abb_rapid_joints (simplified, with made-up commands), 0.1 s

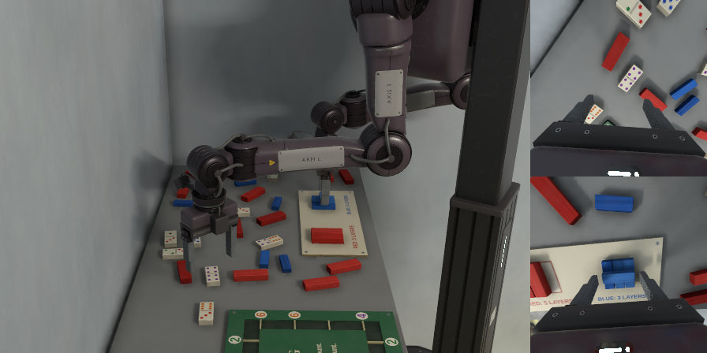R joints -10 10 -37 99 -17 -84 25, 297 -27 40, 0 1 -100, 50 -87 -1, 75. L joints -7 -5 34 99 27 -91 99, 322 440 76, 0 0 -100, -34 -94 0, 90. Torso joints 860. Base. Camera -407 1426 813, 47 -78 -41, -85 -52 0
T_ROB_R: MoveAbsJ [-10.5,10.2,-37.5,98.8,-16.9,-83.7,25.3], v10, fine, tool0;
T_ROB_R: g_MoveTo 74.7;
T_ROB_L: MoveAbsJ [-7.3,-4.6,34.0,99.4,26.8,-90.7,99.3], v10, fine, tool0;
T_ROB_L: g_MoveTo 89.7;
Set_torso [859.7];
Set_base [0.0,0.0,0.0];

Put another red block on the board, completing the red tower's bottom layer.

T_ROB_R: MoveAbsJ [-12.3,9.5,-33.4,102.0,-19.1,-86.0,22.5], v200, fine, tool0;
T_ROB_R: g_MoveTo 89.7;
Set_base [-0.1,0.1,0.0];
